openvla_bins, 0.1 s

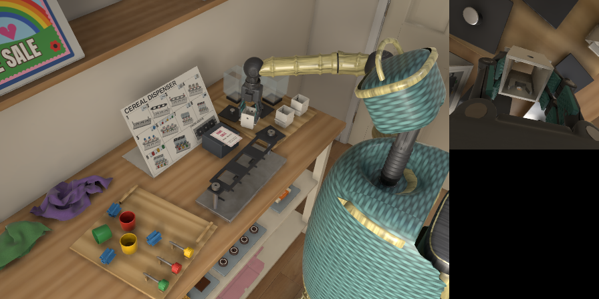R 112 -160 1871, -3 74 67, 92 29 -27, 59. Base. Camera 1229, 3 -74 -67

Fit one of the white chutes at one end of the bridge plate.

127 120 112 128 119 120 112 128 128 128
